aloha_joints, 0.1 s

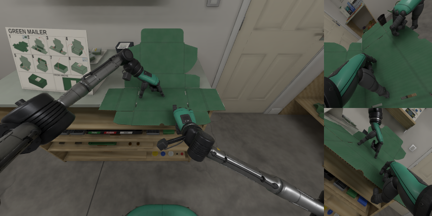R joints 26 40 -55 128 -16 -65 63, 472 -58 852, 46 7 -89, 87 15 46, 30, tips 16 16 107, 16 78 107, 6 44 74, -10 40 66, -21 39 60. L joints 75 17 -59 50 90 -76 -61, 618 55 875, -1 1 -100, -9 100 1, 71, tips 15 12 123, 15 -104 124, 6 -44 74, -10 -41 66, -22 -39 60. Torso joints 238. Base. Head 0 39. Camera 142 1 1290, 68 1 -73, 1 -100 0
[1.317, 0.296, -1.021, 0.881, 1.565, -1.319, -1.067, 0.74, 0.015, 0.012, 0.123, 0.015, -0.104, 0.124, 0.006, -0.044, 0.074, -0.010, -0.041, 0.066, -0.022, -0.039, 0.060, 0.458, 0.699, -0.959, 2.232, -0.287, -1.142, 1.091, 0.31, 0.016, 0.016, 0.107, 0.016, 0.078, 0.107, 0.006, 0.044, 0.074, -0.010, 0.040, 0.066, -0.021, 0.039, 0.060, 0.238, 0.000, 0.000, 0.000, 0.008, 0.686]

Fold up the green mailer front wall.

[1.311, 0.290, -1.021, 0.869, 1.562, -1.312, -1.077, 0.74, 0.016, 0.012, 0.123, 0.015, -0.106, 0.124, 0.006, -0.044, 0.074, -0.010, -0.041, 0.066, -0.022, -0.039, 0.059, 0.472, 0.693, -0.952, 2.211, -0.270, -1.130, 1.084, 0.31, 0.016, 0.016, 0.107, 0.016, 0.078, 0.107, 0.006, 0.044, 0.074, -0.010, 0.040, 0.066, -0.021, 0.039, 0.060, 0.238, 0.000, 0.000, 0.000, 0.008, 0.686]
